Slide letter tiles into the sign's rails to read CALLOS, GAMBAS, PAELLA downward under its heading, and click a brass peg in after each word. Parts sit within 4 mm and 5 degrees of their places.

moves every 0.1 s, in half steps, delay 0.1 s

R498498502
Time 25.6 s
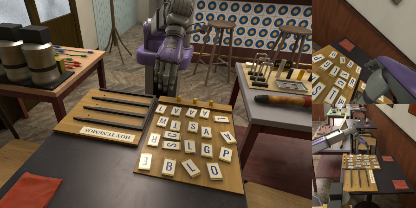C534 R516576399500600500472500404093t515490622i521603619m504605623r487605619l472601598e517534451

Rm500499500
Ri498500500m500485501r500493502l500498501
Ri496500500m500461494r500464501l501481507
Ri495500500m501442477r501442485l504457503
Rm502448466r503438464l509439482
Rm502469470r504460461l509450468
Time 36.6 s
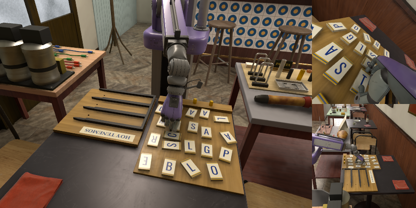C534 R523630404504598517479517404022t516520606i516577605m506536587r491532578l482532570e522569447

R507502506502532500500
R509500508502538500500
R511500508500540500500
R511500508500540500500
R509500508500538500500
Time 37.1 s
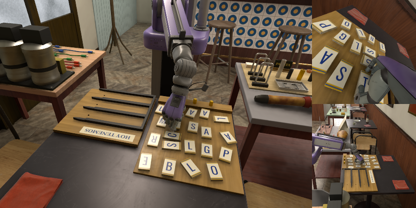C534 R525631405509598516454519413022t516520606i516577606m506536587r491532578l482532570e527569447

R509498508500536500500
R507498506500532500500
R505498505502526500500
R502490502500512502500
R498484500497498504500
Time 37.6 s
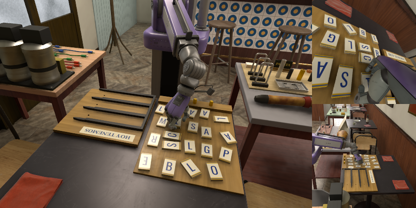C534 R528631407513598513430519431022t516520606i516577606m506536587r491532578l482532570e534569446

R495484495497488504500
R492490488498484502500
R488494481495478503500
R485494474493472505500
R484496470491468504500
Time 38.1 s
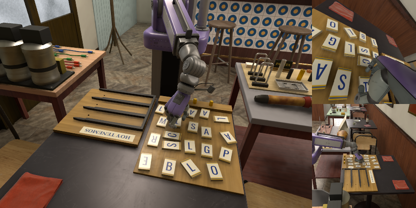C534 R526628404509599512436515424022t516520606i516577606m506536587r491532578l482532570e532567446

R480496467491466504500
R480498467491464504500
R480498467489464504500
R480498469489466502500
R481498474489470502500
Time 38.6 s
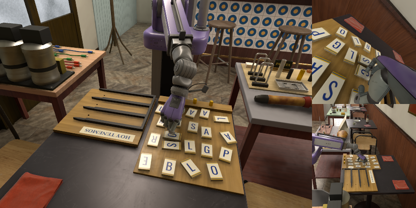C534 R522628395502600506462507408022t516520606i516577606m506536587r491532578l482532570e525569443

R488498481493478503500
R490498488496484501500
R495498493
hold
hold
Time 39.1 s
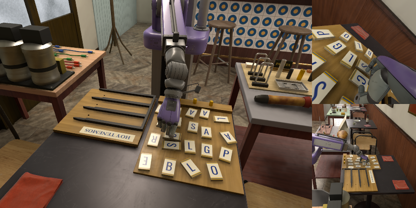C534 R519628390500600501480501402022t516520606i516577606m506536587r491532578l482532570e520570442

hold
R499500504502500498500
R499502504504500499500
R499502504507500497500
R499504504
R497506504502502498500
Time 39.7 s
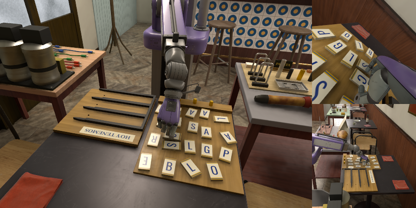C534 R519628391501600504480504402022t516520606i516577606m506536587r491532578l482532570e520570441

R498510502
R498512502
R500512500
R498506498
R497502493
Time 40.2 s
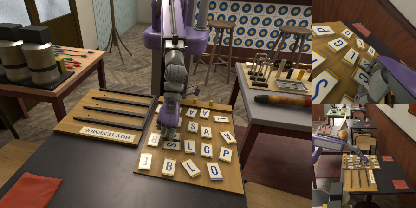C534 R519631391502600505479505402022t516520606i517576606m506536587r491532578l482532570e519572440

R497504487
R495506485
R495512493494500501500
R498514502489500502500i500501500
R501510504491500502500
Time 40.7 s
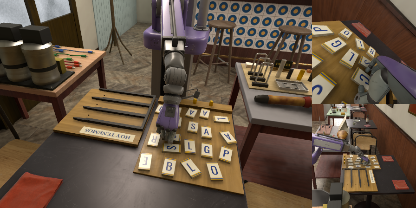C534 R518633388502600503479504402021t516520606i517575605m506536587r491532578l482532570e519573438

Rt501503499i500497501
Rt501504499i500496501
hold
Rt501504499i501496500
R499506504t501504500i501496501
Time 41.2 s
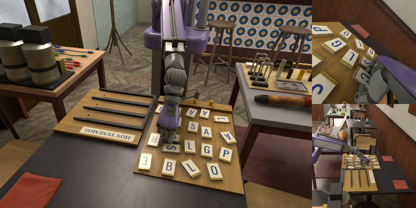C534 R518633388501600499479499402017t517523604i517575605m506536587r491532578l482532570e520575440

Rt500499500i500498501
Rt500501500i500498500m500500499r500499498
Rt500501499i500497499m500498496r500499496l501499497
Ri500496499l501499496
Rm500498496r500499496l502499496
Rt500502500m501498496r500499496l502499496
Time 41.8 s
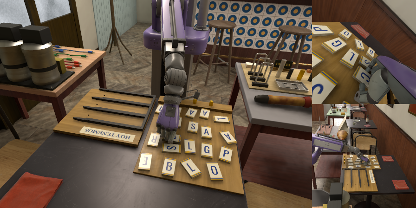C534 R518633388501600499479499402015t517524604i517574604m506534583r492531575l482531567e520575440

Rm501498496r500499496l501500497
Rm500499496r500499496l501500497
Rm500500497r500499496
hold
R500498502m500500498r500500497l500500499
R499490504
R497482504
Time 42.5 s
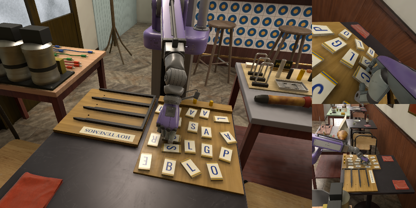C534 R518633388501600499479499402014t517524604i517574604m507533577r492529570l483531562e520574440

R496474501500498500500
R485466503500492500500
R463456509500484500500
R440456512500474500500
R421464517500466500500
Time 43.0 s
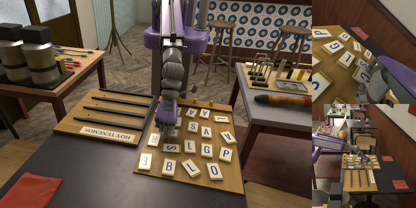C534 R515626389500600500484500401014t517524604i517574605m507533576r492529569l483531561e516569441

R412478519500462500500
R408488520500460500500
R410496521500458500500
R410498522500458500500
R412498523498458500500
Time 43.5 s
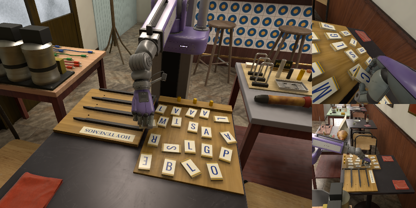C534 R493621394501600500517500402014t517524604i517574605m507533576r492529569l483531561e491564444

R412500523500458500500
R413500525500460502500
R413500525500460502500
R412498529500460500500
R414500530502460500500
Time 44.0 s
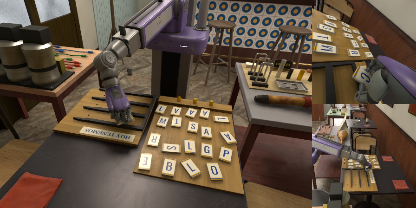C534 R471621400501600499552499414014t517524604i517574605m507533576r492529569l483531561e465565444

R414500530502460502500
R414500532502460502500t500503499m500500499r500500498
R416500534502460500500i500498500
R418500534502460500500
R418500534502458500500
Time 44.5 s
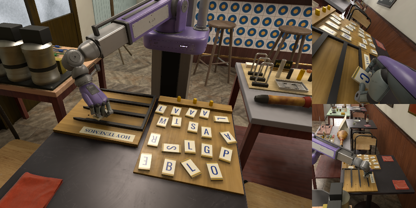C534 R449621408501600499579499438013t517525604i517573605m507533576r492529569l483531561e440566442

R417502536500460502500i500497500
R419508535502462502500t501503499
R424514534502462500500
R440522526502468500500
R459526520502480502500
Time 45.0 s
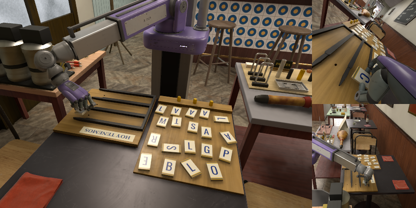C534 R428623417501600499595499469013t517525604i517573606m507533576r492529568l483531561e417568439

R480522510502490502500
R493510505
hold
hold
hold
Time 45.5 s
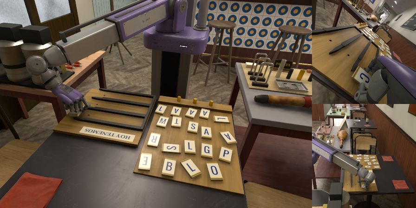C534 R422627419501600500598499479013t518525604i517573606m507533576r492529568l483531561e411571439

hold
hold
R502500500
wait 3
R497494504500498500500
R495492505t500503499i501496499
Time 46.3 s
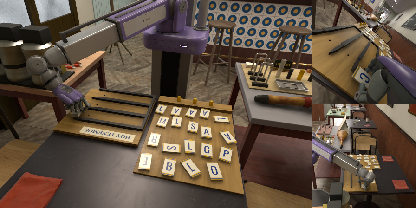C534 R422627419500600500598500479013t518525604i517573606m507533576r492529568l483531561e412572438

R495500505
R497510504
R500516502
R502514500t500503499i500498499
R504506501t500501500i500499500r500500499
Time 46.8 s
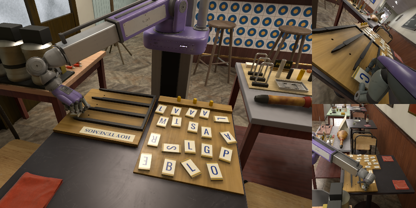C534 R421629420500600500598499480013t517524604i517573606m507533576r492529568l483531561e411573439

R506500499t500500501i500501500r500500499
R511500498t500499501r499500500
R517500497500500498500i500501500r499500500
R521498496498500489500t500499500i500501500r500500499
R524494495496500481500t500497501i500503500r501500500
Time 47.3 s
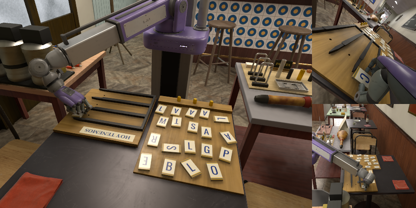C534 R424629419502600500598498480015t517523605i517574606m507533576r492529569l482531561e412574438

R522492494495500476500
R528494493495500474500
R547496489497502483500
R566498487
R572498488r499500499
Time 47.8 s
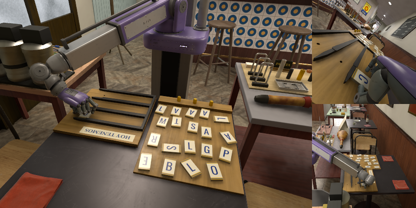C534 R433628417519598496596481479020t517520606i517577606m507533576r493529569l483531561e413578438

R564498488
R538498493
Rm500500501r500501500
R502500500r500501500
Rr500500501l500500501
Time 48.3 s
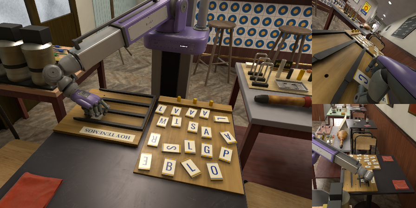C534 R444628415519598497596481479020t517520606i517577606m507533576r492530569l483531561e424578436

R500496500m500501504r500500502l500500502
R504480501
R515466499t499500500m500502505r499501503l500500502
R546462493499498504500i499499500m500502505r499501503l500502504
R580468488501498506500m500502505r499500505l500502504
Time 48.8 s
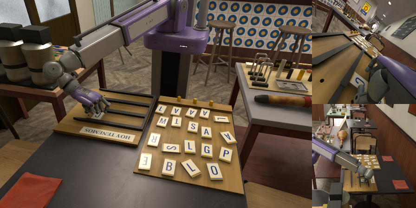C534 R446624414518598496596481479020t517520606i517577606m507534581r492530572l482531563e425575436

R606478483502498509500m500502504r500501504l500502504
R614488482502498509500m500501503
R618496481500498508500r500501502l500500502
R618498481500498508500l500500503
R616498481501500506500l500500503
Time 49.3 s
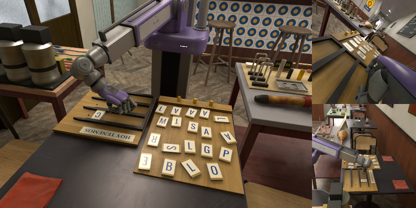C534 R473621409510599498598490481021t516520606i516576606m507536586r491532577l482533568e450568433

R616498481501500506500l500500501
R616498481500498508500l500500501
R619498479500498508500
R619498479500498508500
R616500481501500506500
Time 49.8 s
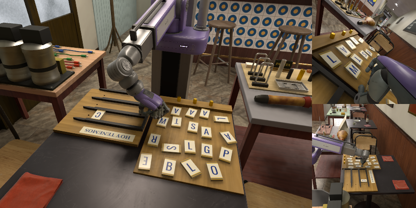C534 R504620404502600500598498482021t516520606i516576606m507536586r491532578l482532570e479565429

R616500481501500506500
R616498481500498508500
R616498481500498508500
R614502480501498506500
R610510481501498506500
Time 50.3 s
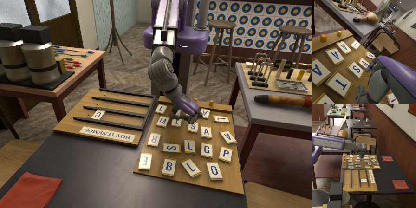C534 R534620399494600502598507484021t516520606i516576606m507536586r491532578l482532570e507563424

R597518483499500506500
R570524488499500504500
R538526493
R515518497
hold
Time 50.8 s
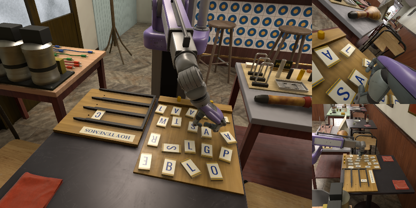C534 R552626395489599502598511485021t516520606i516576606m507536586r491532578l482532570e527567419

hold
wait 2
R498498502
R496498501
hold
hold
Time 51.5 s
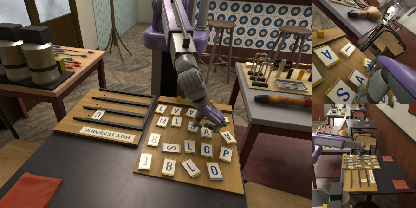C534 R552626395490599502598510485021t516520606i516576606m507536586r491532578l482532570e527568419

hold
R498510502
R500524500500500502500
R500526500
R500520502
R504510501498500498500
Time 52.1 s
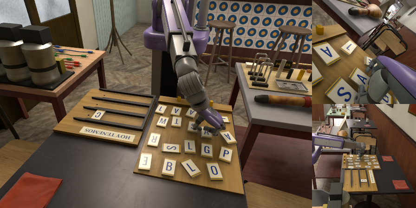C534 R552630395489599502598511485021t516520606i516576606m507536586r491532578l482532570e528571419

R508504500499500496500
R510500500i500501500
R510500500498500498500
R515500499499500496500
R519500498
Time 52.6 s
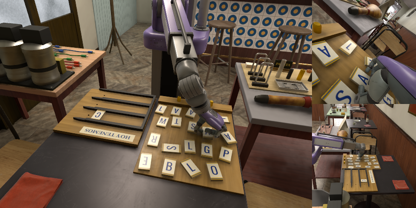C534 R554632395491600501598509484021t516520606i517576605m507536586r491532578l482532570e529573419

R521500498499500496500
R519500498499500496500
R510506500500500492500
R500510502498500487500i500498500
R495508503498500489500i500496501
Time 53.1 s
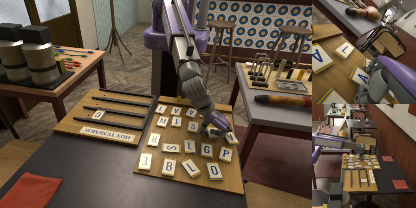C534 R559632394495600501599505485021t516520606i517575605m507536586r491532578l482532570e531574418

hold
R496504501i500496500
R496504501i501495500
Ri500497500
Rt500503499i500498499m500500499r500499498l501500500
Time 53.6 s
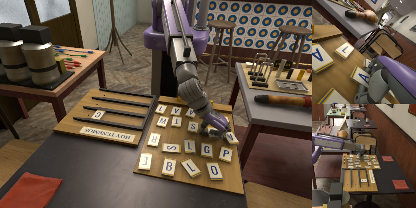C534 R559633394500600500599500484018t516520605i517572605m507536586r491532578l482532570e529575419

Rt500504499i500498499m500498496r500499496l501499496
R498502502t501504499
R498500502i500497500m500498496r500499496l501499496
R498494502m500498496r500499496l501499496
R498484502
R498476502t500503499i501496499m500499496r500499496l501500497
